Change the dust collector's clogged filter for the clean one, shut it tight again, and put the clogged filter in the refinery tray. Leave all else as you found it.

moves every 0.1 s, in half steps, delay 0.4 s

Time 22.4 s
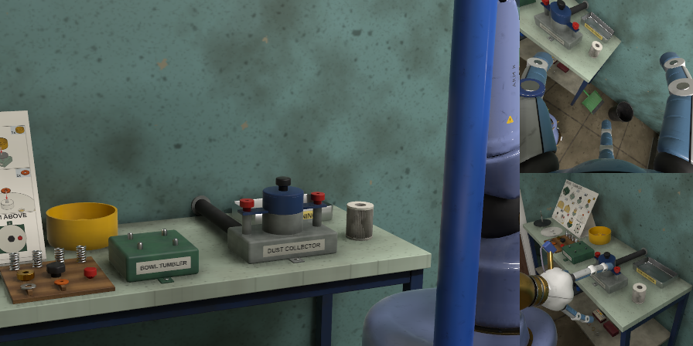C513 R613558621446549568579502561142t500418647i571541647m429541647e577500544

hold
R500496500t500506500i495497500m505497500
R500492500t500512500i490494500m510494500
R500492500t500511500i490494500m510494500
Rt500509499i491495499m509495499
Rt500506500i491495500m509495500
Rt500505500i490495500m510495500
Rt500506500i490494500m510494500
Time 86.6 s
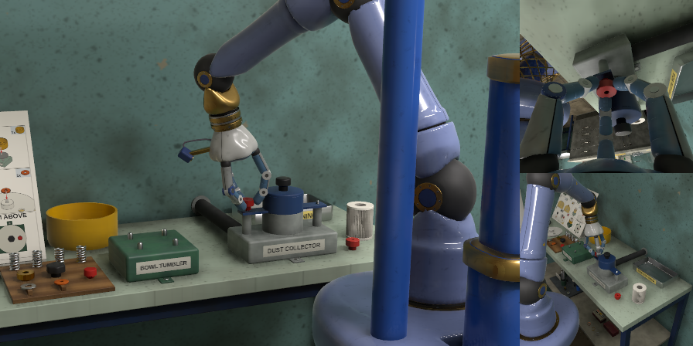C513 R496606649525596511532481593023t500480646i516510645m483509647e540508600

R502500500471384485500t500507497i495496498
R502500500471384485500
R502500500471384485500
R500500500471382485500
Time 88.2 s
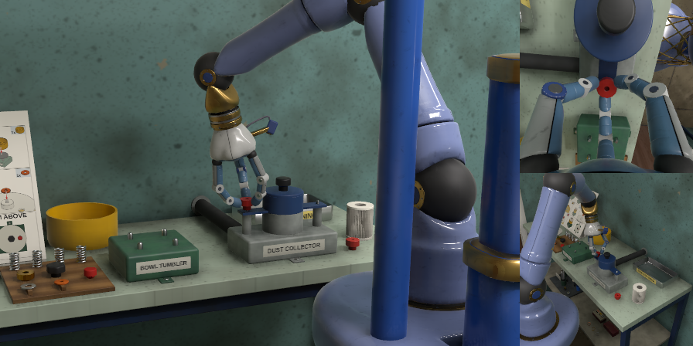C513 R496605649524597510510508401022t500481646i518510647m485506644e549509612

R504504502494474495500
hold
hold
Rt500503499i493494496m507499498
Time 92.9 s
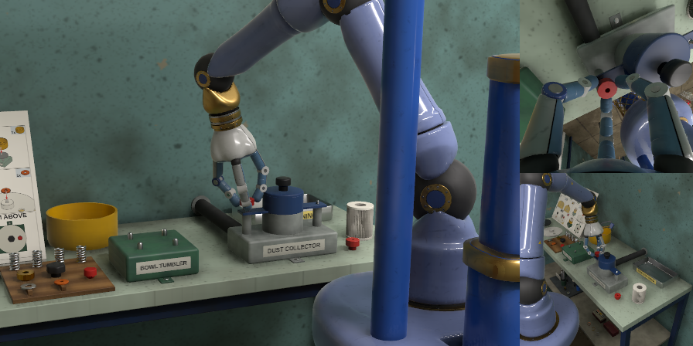C513 R496606649525596510587483453027t500479647i519511647m481511646e536508594

R500498500498492500500
R500498500488452495500t500506497i492495496m506497497
R500498500479412490500t500504498i494496497m504498498
R500498500473392488500t500505498i494495497m505498498
R500498500473386488500i494493497m507497497
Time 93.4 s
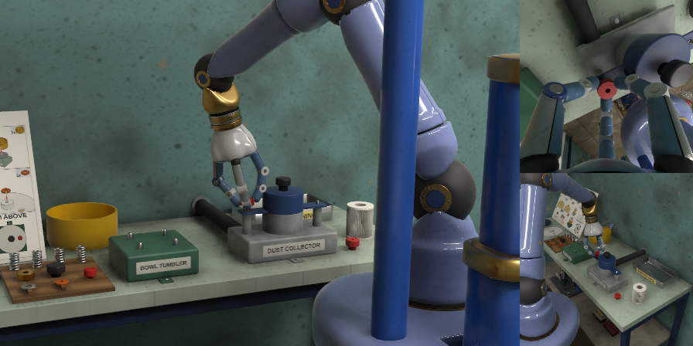C513 R496606649525596510587483453023t500481646i517510646m484509645e536508594

R500498500473386488500t500506497i493492496m509497496
R502498500471388487500t500507498i493492496m510497496
R500500500471388485500
R500500500473386488500t500507497
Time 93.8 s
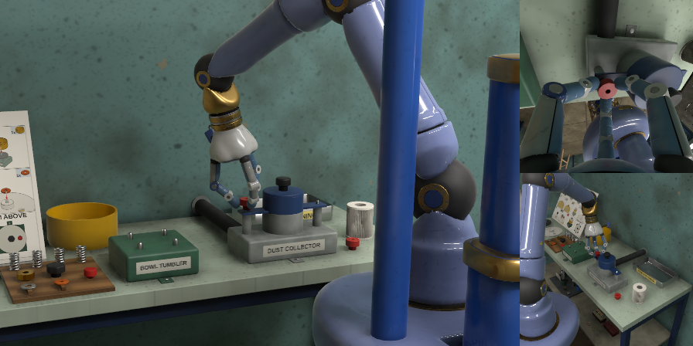C513 R496606649525596510596475507023t500481646i517511646m483509646e538508596

R500500500471386487500
R500498500471388485500
R500500500471388485500m511497495
R500500500471386487500i495494498m512498495
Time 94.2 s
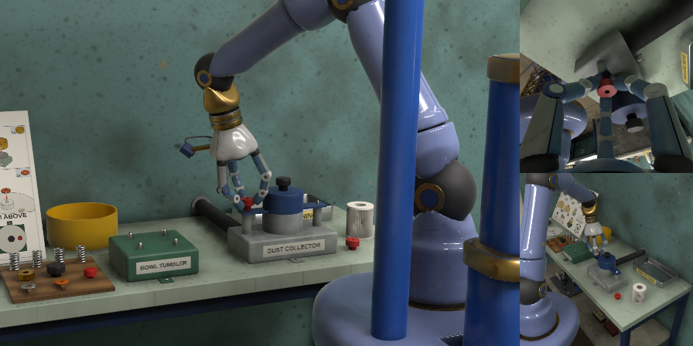C513 R496606649525596510555477580022t500481646i516510645m482509646e540508599

R500500500471386487500
R500500500473388486500
R500500500473388486500
R500500500471388485500
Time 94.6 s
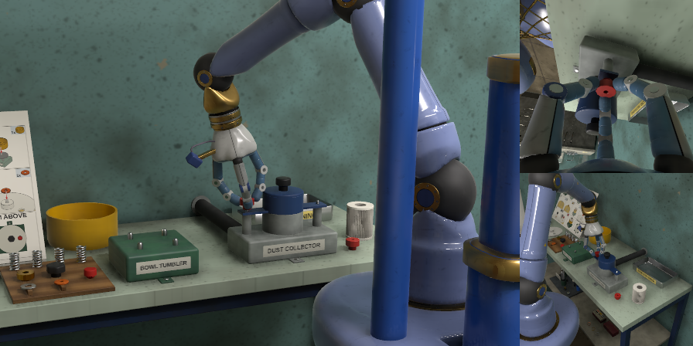C513 R496606649525596511474496597022t500481646i515510644m482508646e542508602

R502500500471386485500
R500502500471386485500m511500496
R500502500471388485500
R500502500471388485500
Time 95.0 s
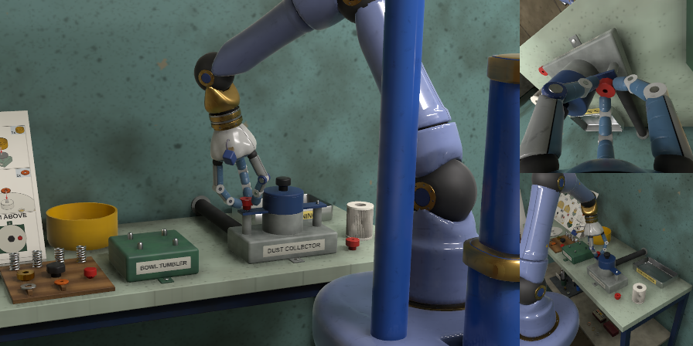C513 R496605649524596511412517544022t500480646i516509645m482508646e544508604

R502502498471386485500i493493496m508500497
R502502498473386486500
R502502498471388485500
R502500498471388485500
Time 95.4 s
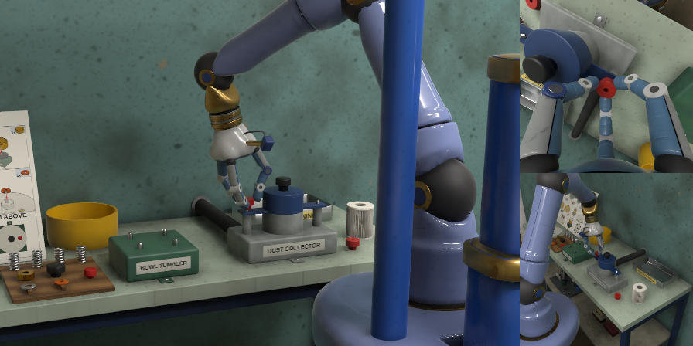C513 R496605649524596510412526460022t500480646i517509646m484508645e545508607

R502502498471388487500i491494495m506500499
R504502498471388487500
R504502500471386485500
R504502500475394486500
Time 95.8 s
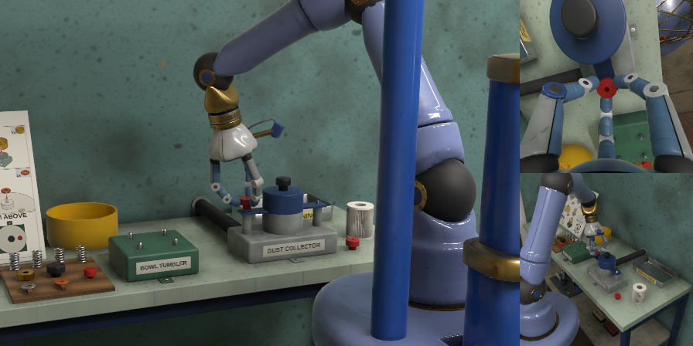C513 R496605649524596511475517405022t500481646i518509646m485509644e547509611

R504502500485434491500
R504502500492476495500i490493494m508498497
hold
hold
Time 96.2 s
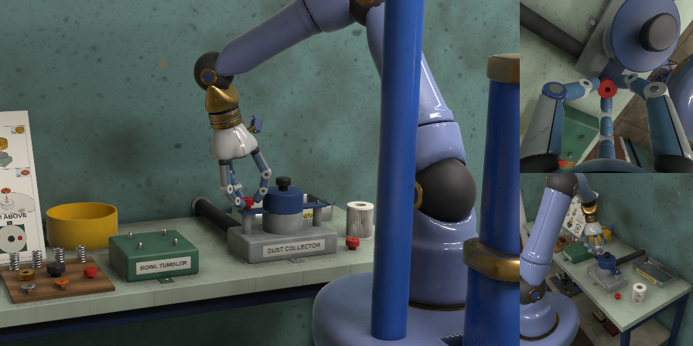C513 R496605649524597510556495417022t500482645i518509646m484509644e550510614

Rt500504499i492495496m506499498
Rt500501500i497498499m502500500
Rt500499500i501500500m499500500
Rt500499500i501501500m499501500
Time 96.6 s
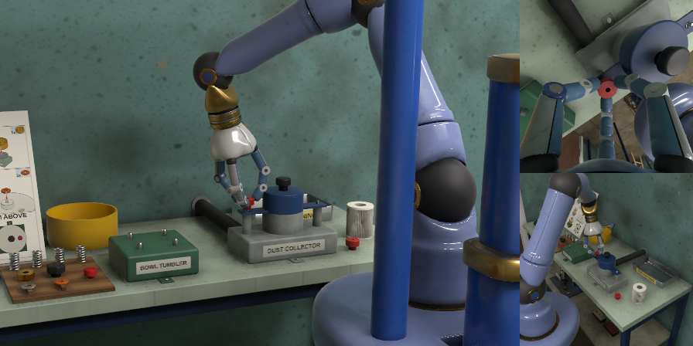C513 R496605649524596510577487438022t500482645i518510646m484509645e550510616

Rt500498500i502501500m499501500
Rm499501500
R502500500502508500500
R500496500512540505500m500501500
R498490500519576510500t500501499
R498486498523594512500
R498486498523596512500
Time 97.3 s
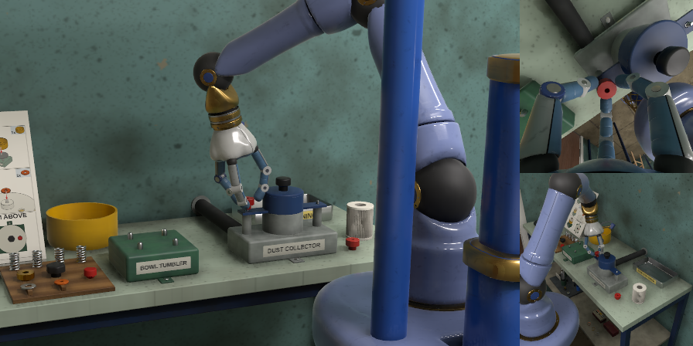C513 R496605649525596510577487438027t500479645i520511647m482510645e550510616

R502494500514598521500t500498501i501501500m499501501
R504504502507598535500t500497502m498501501
R508510505501600538500t500497502i501501500m498501501
R506512503495592534500t500500501i497499500m501499501
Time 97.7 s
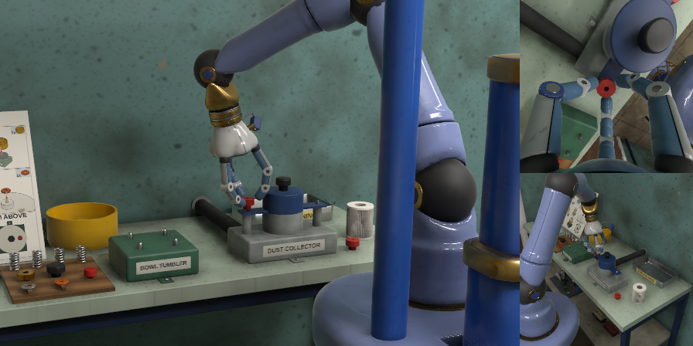C513 R496604649524596510540499409028t500479645i521511647m482511645e549509613

R504508502494558522500t500504500i495498500m503498500
R502502500497522508500t500505500m504497500
Rt500501499i498499499m502499499
Rt500504498i495497497m506497497
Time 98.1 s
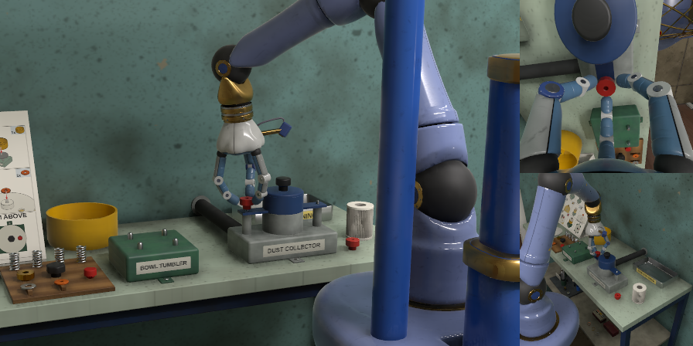C513 R497604649509600504468506406031t500477646i521512647m480512646e554506608

Rt500506497i493496496m508495496
R502500500500494500500t500507497i492495496m509495496
R502500500500464500500
R500500500500432500500t500506498
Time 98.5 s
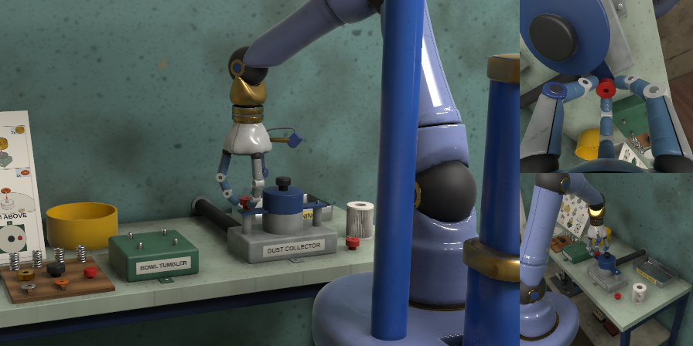C513 R497605649500600500443500418025t500479646i517510646m482510646e556505607

R500500500500418500500t500506498m509495496
R500500500500416500500t500508497i492494496m511495495
R500500500500416500500t500509496i490493495m512494494
R500498500500422500500i489493495m512493494
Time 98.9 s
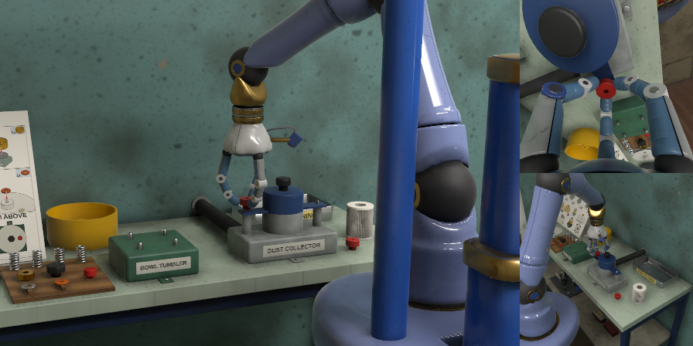C513 R497605649500600500459500409022t500480645i516510645m483510646e556505607

R502494500500450500500
R502490500
Rt500507497i491495495m509495495
Rt500506498i493496497m507496497
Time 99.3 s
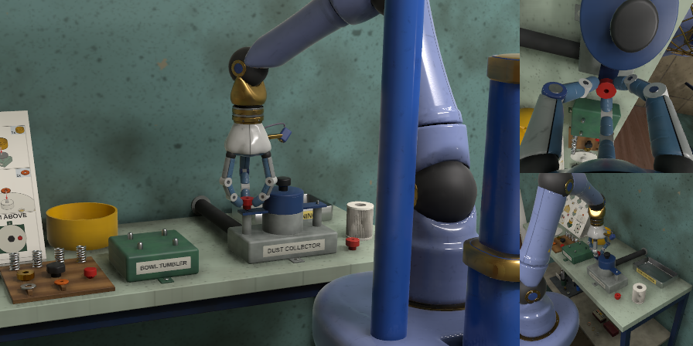C513 R497605649500600500520500402022t500481646i516509645m484510646e558505609

hold
hold
R494482501500506500500
R484468505500516500500
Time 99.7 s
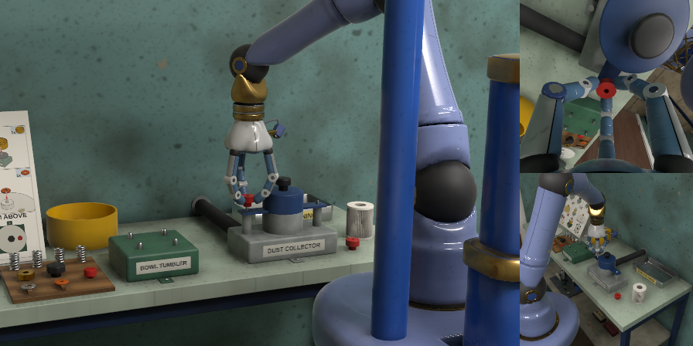C513 R497604649500600500534500406022t500481646i516509646m484509646e559505609

R457472512500546500500
R430492522500574500500
R419526527500586500500i492495496m508495496
R423560525500582502500t500508496i491494495m510494495
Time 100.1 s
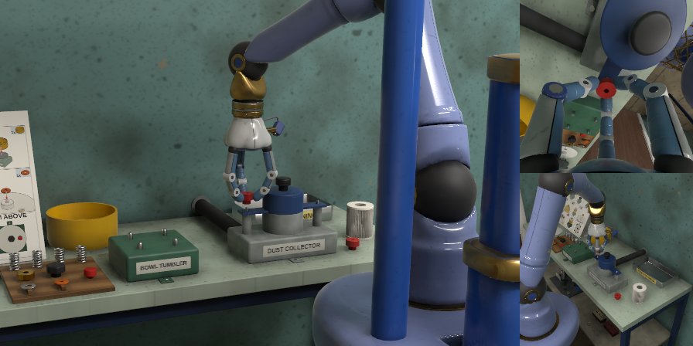C513 R496602649500600500531500405022t500480646i517509646m484510646e559505609

R440588519500564502500t500509496i489493495m511493495
R461600513502542502500i489493494m512493494
R479592506502524502500
R492576503
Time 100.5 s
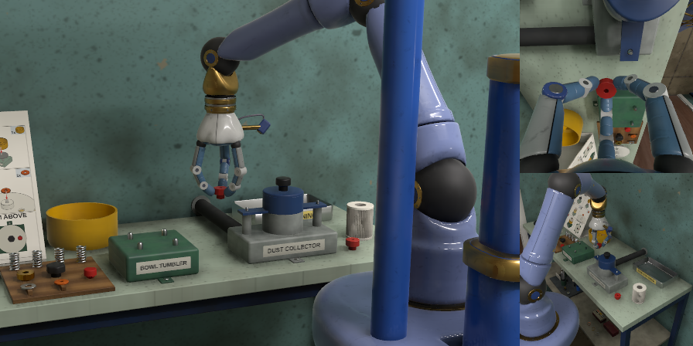C513 R482603654501600499479500402022t500480646i516509646m484510646e550510615

R498554502
R502534500t500507497i492495496m509495496
R502516500t500502499i497498499m503498499
Rt500499500i501500500m499500500
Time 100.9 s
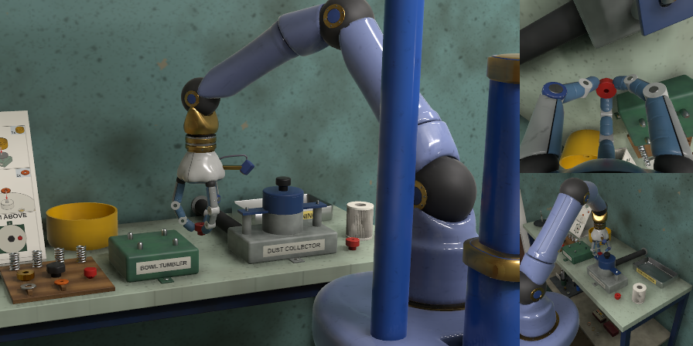C513 R474623656500600499452500412022t500481646i516509646m484509646e539520623

R500500500500502500500t500499500i501501500m499501500
Rt500498500i501501500m498501500
Rt500498500i502501500m498501500
Rt500496500i504502500m497502500
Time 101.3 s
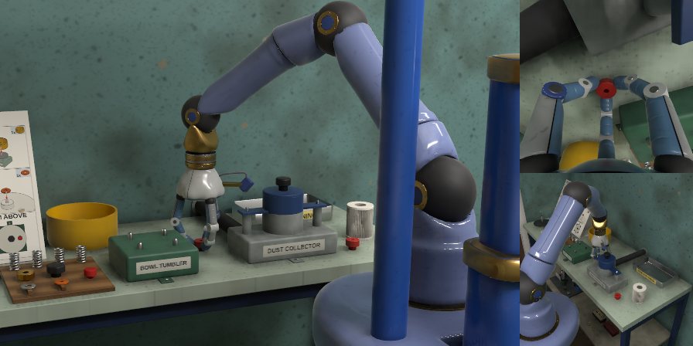C513 R474629656500600500453500412023t500480646i517509646m484510646e536523625

Rm496502500
Rt500497500i503502500
Rm497501500
Rt500499501
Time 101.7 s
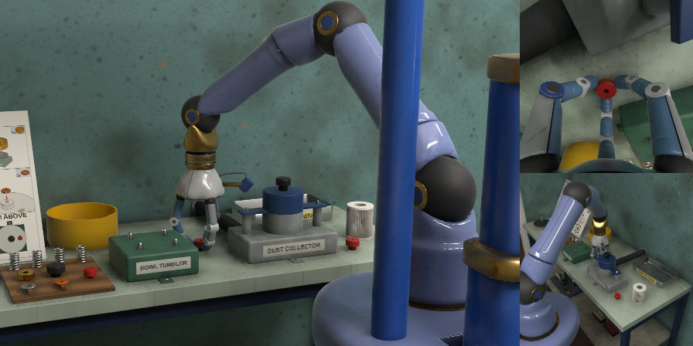C513 R474629656500600500452500412028t500477646i519510646m481511646e536523625

Ri501501501
hold
Rt500499500m500501501
hold
R500496500t500498500i502501500m498501501
R500482500t500498500m498501500
R502462500
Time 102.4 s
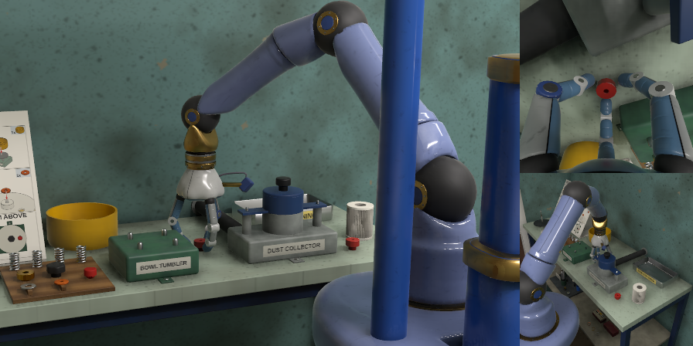C513 R474629656500600500452500412037t500473647i523513647m477513646e536523625

R508440501500504500500
R516422499500512500500
R532408499500528500500
R552400499500544500500
R570404500498560500500
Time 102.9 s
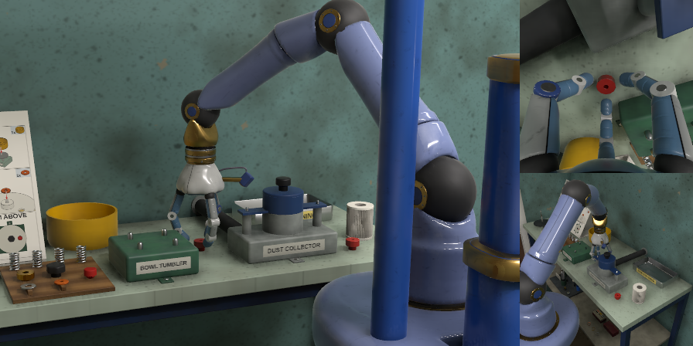C513 R474625656500600500452500412041t500471647i525514647m475514647e537521624

R584412501498570500500
R594426502498580498500
R602440501498586498500
R600466501498586500500
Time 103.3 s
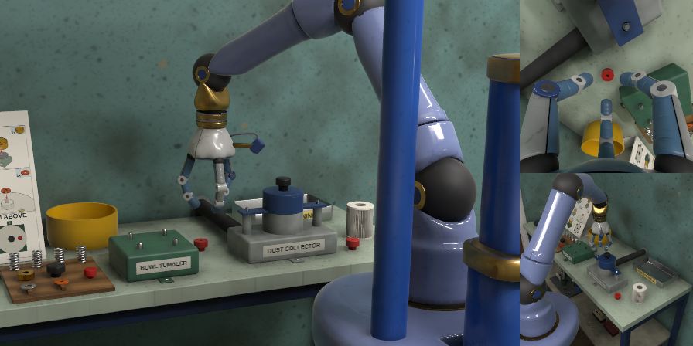C513 R481606656499600501436500423042t500471647i525514647m475515647e546512616

R590492500498578500500
R562522501498554498500
R532542503498528498500
R512546501
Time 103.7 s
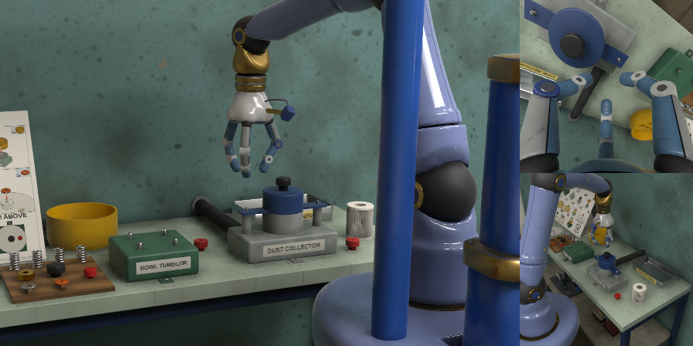C513 R500590656499600501405500470042t500471647i525514647m475515647e558503602

R504536500t500503500i497498500m503498500
R502518500t500505500i495497500m505497500
R500506500t500505500i495497500
R500500500500502500500t500505500i495497500m505497500
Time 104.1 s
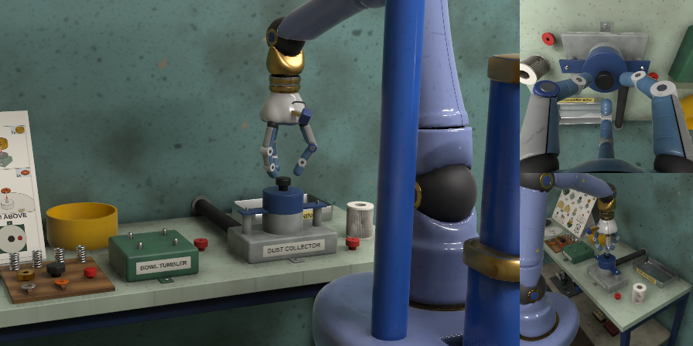C513 R514593656500600500401500511042t500471647i525514647m475515647e562501597

Rt500505500i495497500m505497500
R500500500500500500500t500504499i494497498m505497498
Rt500511495i485492492m515491492
Rt500517491i477487486m523487486
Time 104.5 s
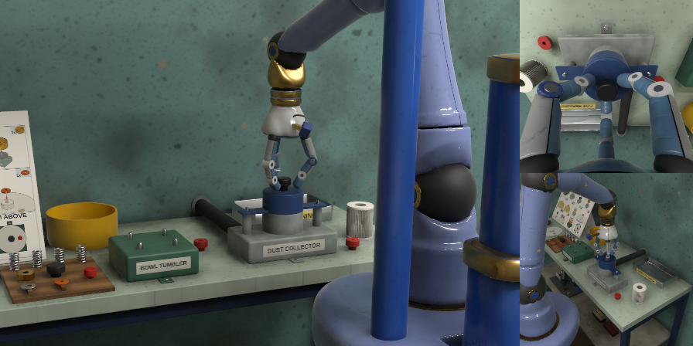C513 R514598656500600500401500512033t500475647i521512647m479512647e562502599

Rt500517491i477487486m523487486
Rt500520489i473485482m527485482
Rt500522488i471484480m529484480
Ri470483479m530484479
Rt500523487i470483478
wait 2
R500482500
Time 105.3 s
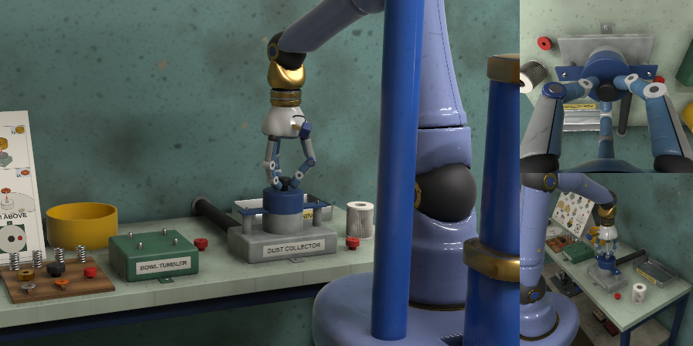C513 R514598656500600500401500512023t500481645i517510646m483510646e562502599

R500466500
R500458498
R502454502
R504446520500504500500
R506444543500512500500
R510462571500518500500
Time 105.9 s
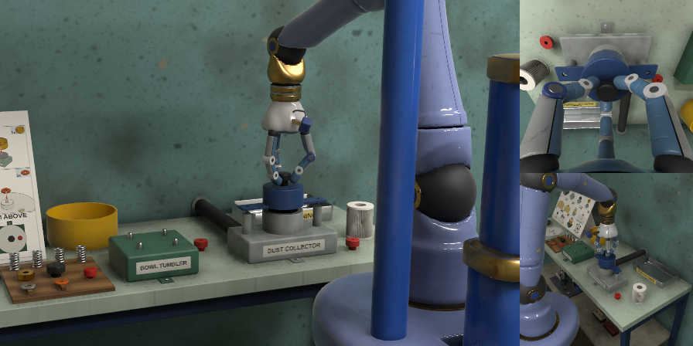C513 R514595656500600500401500512023t500481645i517510646m483510646e562501598

R512488591500522500500
R512524595500522500500
R511554585500520500500
R508580565502516500500
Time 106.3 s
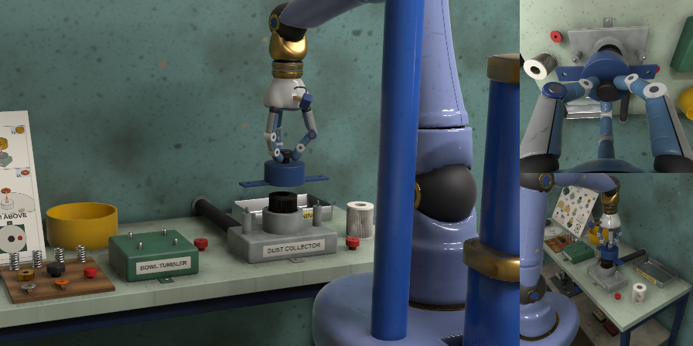C513 R515584661500600500401500516023t500481645i517510646m483510646e563501597

R506596547502512500500
R504602528502508500500
R502600518
R501582508
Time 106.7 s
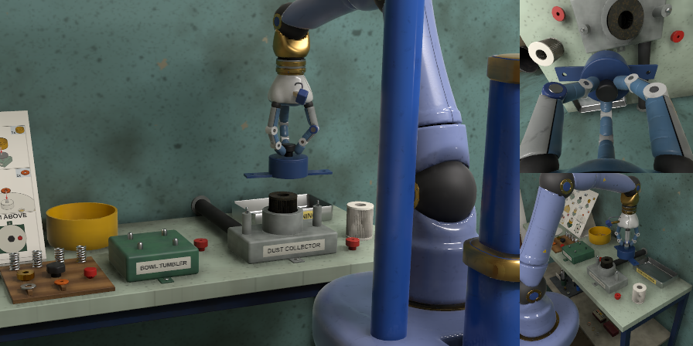C513 R517588680500600499405500531023t500481645i517510646m483510646e559506612

R500562502
R500540500
R500528498t500517491i476486485m524487485
R500514498t500506497i491495496m509495496
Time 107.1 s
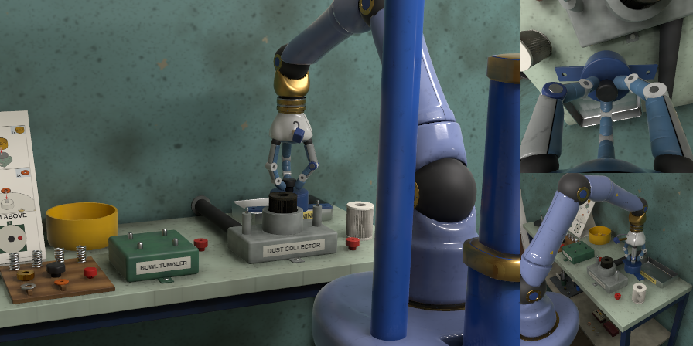C513 R518609687500600499407501537023t500481645i517510646m483510646e555513623

Rt500499500i500501500m499500500
Rt500499500i501501500m499501500
Rt500499500i501501500m499501500
Rt500498500i501501500m499501500
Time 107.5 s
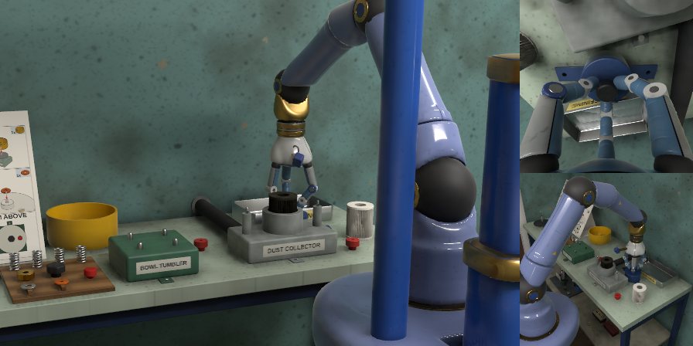C513 R519619688500600500407500537023t500481645i517510646m483510646e554515626

Rt500495500i505503500m495503500
Rt500492500i506504500m494504500
R500500500t500494501
hold
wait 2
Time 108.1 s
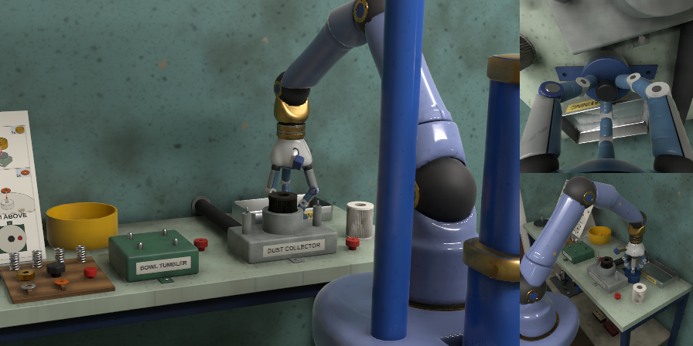C513 R519620687500600500407500537031t500476646i521512646m479512646e554516626

R500482500t500495500i505503500m495503500
R500462498t500489500i510505500m491505500
R499442492t500489500i510506500m490506500
R498428482500496500500
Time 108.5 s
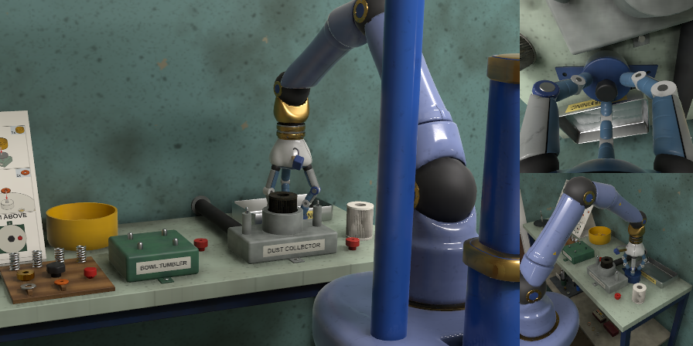C513 R518620687500600500407500537043t500470647i525515647m474515647e554516626

R494418455500490500500i503502500m497502500
R492418429500482500500t500499500
R488434405498476500500
R487460394498474500500
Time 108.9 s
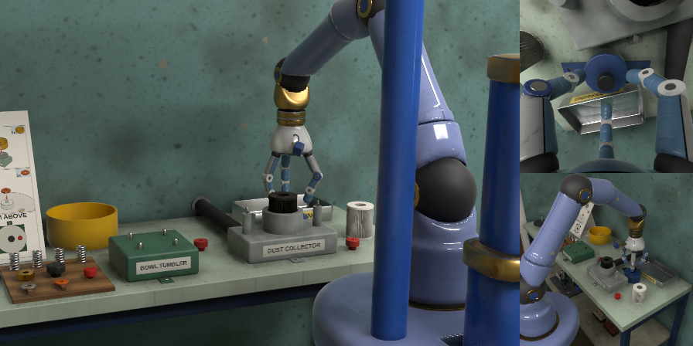C513 R518611686500600500407500537064t500460647i534520647m466520647e555513623

R486496404498478498500
R490528425498482498500
R494546455498488500500
R498550480
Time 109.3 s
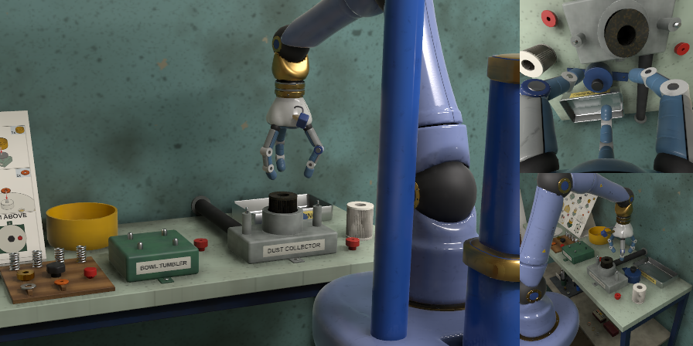C513 R516595670499600501403499524067t500458647i536521647m464521647e559505609

R498546496
R498536500t500503500i498498500m502498500
R500520500t500505500i496497500m504497500
Rt500505500i496497500
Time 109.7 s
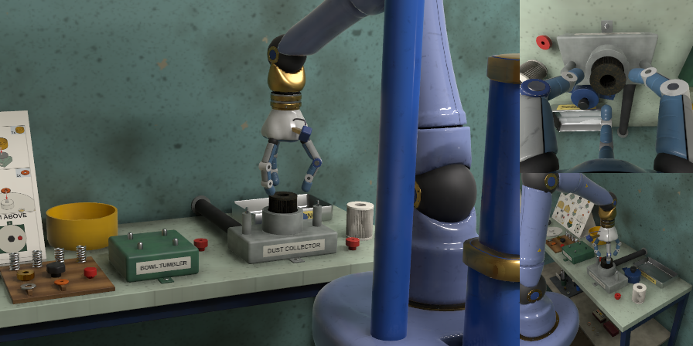C513 R514601657500600501401500512067t500458647i536521647m464521647e561502599

Rt500506500i495498500m505498500
Rt500505500i495498500m505498500
Rt500502499i497499499m503499499
Rt500508498i491494497m509494497
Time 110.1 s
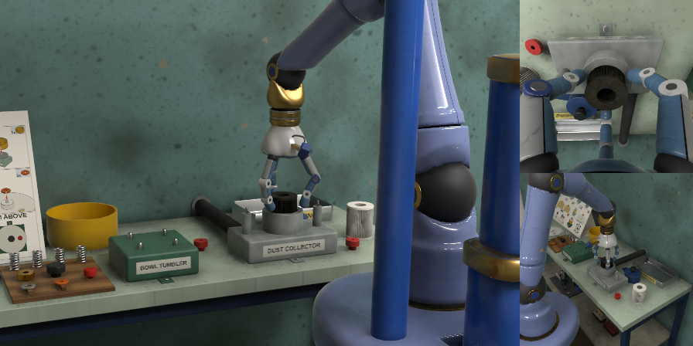C513 R514608656500600500401500512061t500462647i534519647m466519647e560503603

Rt500514496i483490494m517490494
Rt500517494i479488492m521488492
hold
Rt500515495i481489493m519489493
Rt500513495i482490493m518489493
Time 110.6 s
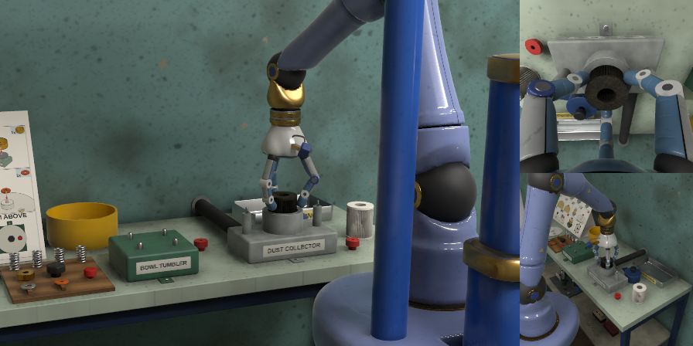C513 R514608656500600500401500512052t500467646i530517646m470517646e560503603

Rt500513496
R500496500i483490494m517490494
R500482500i482490493m518490493
R500468500
R502460498
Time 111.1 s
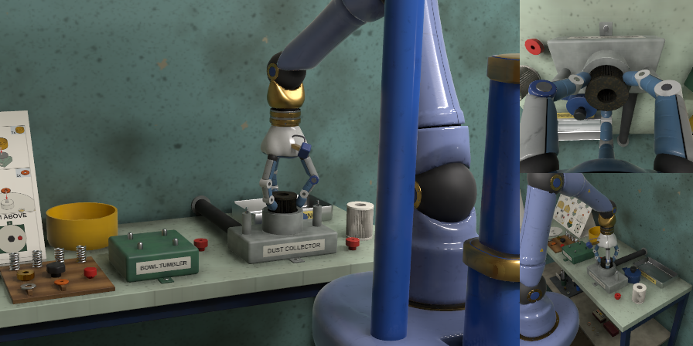C513 R514608656500600500401500512050t500468646i529517646m471517646e560503603

R500456500
R500448504
R499444512
R497448536
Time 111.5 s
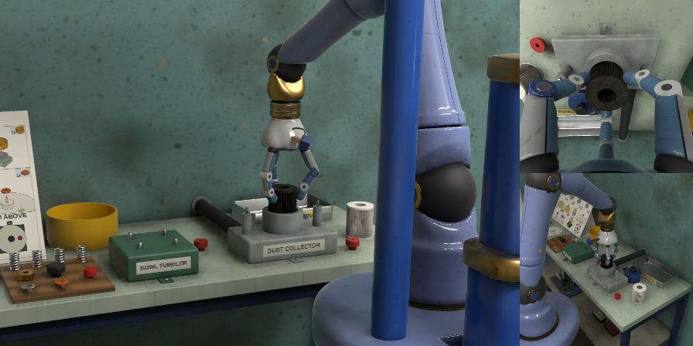C513 R514603656500600500401500512050t500468646i529516646m471517646e561502601

R492462564
R488488589
R485510603
R485526607i483491494m517490494
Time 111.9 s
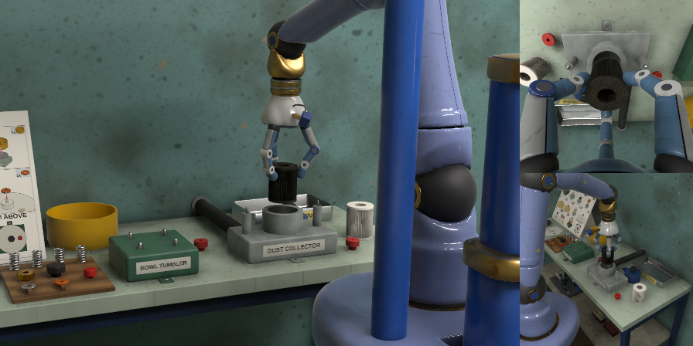C513 R514592658500600500401500512050t500468646i529516646m471517646e562501598

R485536605
R485544603
R485548601
R486550597
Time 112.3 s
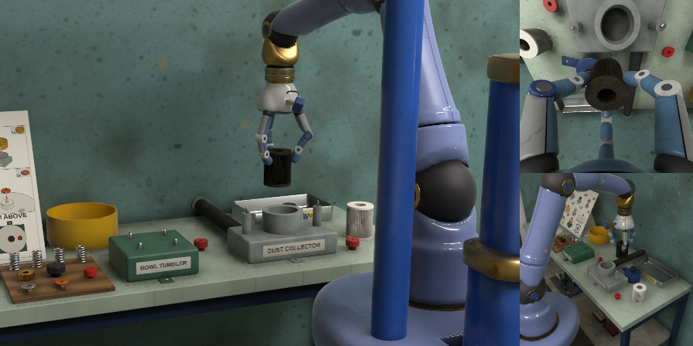C513 R511590678500600499401500512050t500468646i529516646m471517646e558506611

R486548589
R490540569
R494528548
R496514524
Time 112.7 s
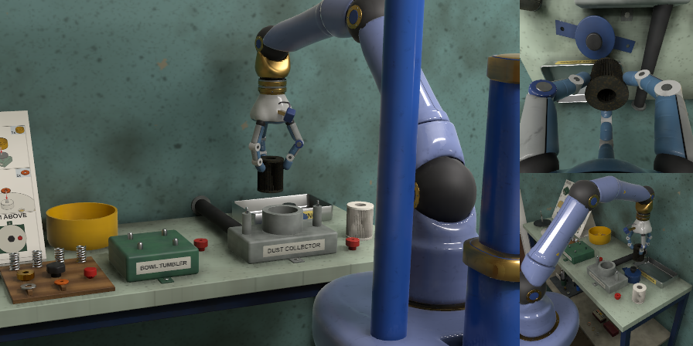C513 R508600699500600499401500512050t500468646i529517646m471517646e551519629

hold
R500500500
hold
R500502500
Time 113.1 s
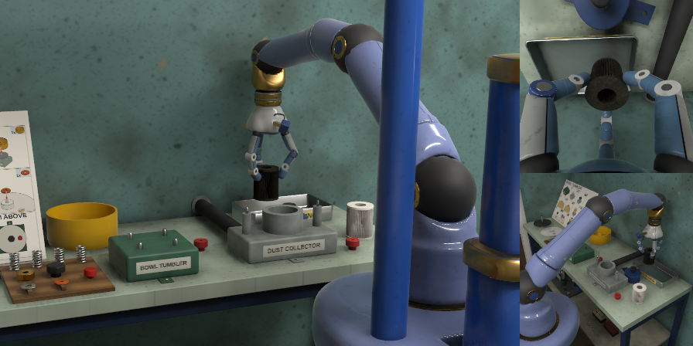C513 R507607712500600499401500512050t500468646i529517646m471517646e547533642

R500514500
R500526500
R500534500
R500532502
